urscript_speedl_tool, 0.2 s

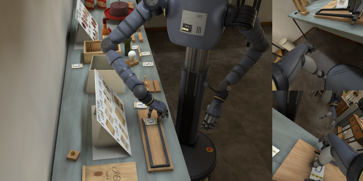R 126 1147 1257, 1 100 1, 100 -1 9, 59, tips 15 -4 124, 15 97 125, 6 43 74, -10 40 66, -22 39 60. L 394 1188 1272, -30 95 9, 30 1 95, 96, tips 15 12 123, 21 -106 124, 4 -106 125, -12 -107 122, -28 -104 102. Base. Camera 1960, 0 61 79, 100 0 0

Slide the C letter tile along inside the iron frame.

speedl(in_tool([-0.085, 0.005, -0.001, 0.00, 0.00, 0.00]), a=5) # right
rq_move(97) # right
set_thumb([0.000, 0.000, 0.000]) # right
set_index([0.000, 0.000, 0.000]) # right
set_middle([0.000, 0.000, 0.000]) # right
set_ring([0.000, 0.000, 0.000]) # right
set_little([0.000, 0.000, 0.000]) # right
speedl(in_tool([0.000, 0.000, 0.000, 0.00, 0.00, 0.00]), a=5) # left
rq_move(0) # left
set_thumb([0.000, 0.000, 0.000]) # left
set_index([0.000, 0.000, 0.000]) # left
set_middle([0.000, 0.000, 0.000]) # left
set_ring([0.000, 0.000, 0.000]) # left
set_little([0.000, 0.000, 0.000]) # left
set_base([0.000, 0.000, 0.00])
